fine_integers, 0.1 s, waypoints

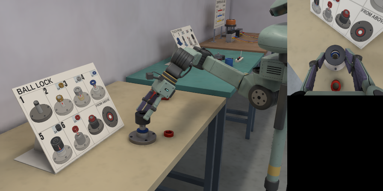R 506 444 972, 31 50 -81, 85 -53 0, 57. Base. Camera -257 1260 1423, 65 -69 -32, -73 -69 0
50620,44429,97166,-23908,-13247,-7685,5714,0,0,0

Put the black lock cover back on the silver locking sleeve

50600,44496,97260,-23912,-13272,-7695,4885,-67,-7,-1
